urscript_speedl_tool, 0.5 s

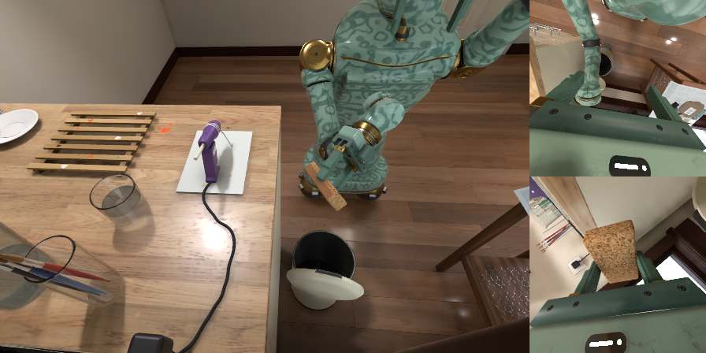R 123 485 360, -63 41 -65, 50 86 6, 61. L 336 264 616, 0 100 0, 100 0 -8, 110. Camera 1381, -4 78 62, 100 5 0

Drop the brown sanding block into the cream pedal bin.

speedl(in_tool([0.018, 0.234, 0.050, -0.46, -0.02, -0.48]), a=5) # right
rq_move(137) # right
speedl(in_tool([0.000, 0.000, 0.000, 0.00, 0.00, 0.00]), a=5) # left
rq_move(0) # left
